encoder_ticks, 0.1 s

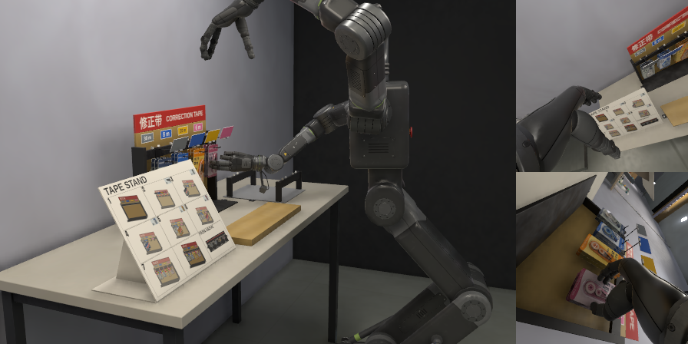R joints 72 52 -107 92 -79 -42 72, 622 -229 164, 99 -15 4, 15 98 13, 44, tips 15 17 124, 23 76 125, 7 76 125, -10 42 60, -21 40 55. L joints 8 127 32 94 121 -83 22, 370 365 567, 0 0 -100, -100 0 0, 96, tips 15 12 123, 21 -106 124, 4 -106 125, -13 -107 122, -28 -104 102. Torso joints 289. Base. Camera -78 1749 542, 26 -95 -19, -97 -26 -1
2868,2644,832,3091,1152,1572,2868,44,15,17,124,23,76,125,7,76,125,-10,42,60,-21,40,55,2134,3497,2414,3114,3424,1103,2301,96,15,12,123,21,-106,124,4,-106,125,-13,-107,122,-28,-104,102,289,0,0,2048

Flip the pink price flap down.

2877,2661,833,3122,1186,1598,2838,47,15,16,124,23,77,125,7,77,125,-10,40,64,-21,40,58,2134,3497,2414,3114,3424,1103,2301,96,15,12,123,21,-106,124,4,-106,125,-13,-107,122,-28,-104,102,289,0,0,2048
